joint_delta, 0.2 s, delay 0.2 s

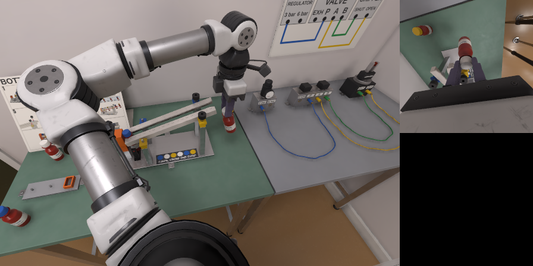R joints -34 108 78 110 69 94 11, 643 -187 254, 0 0 -100, -100 0 0, 26. Torso joints 686. Base. Camera 246 -17 625, 64 -14 -75, -21 -98 0

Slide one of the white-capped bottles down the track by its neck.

R552487540362537510593491 B500500500
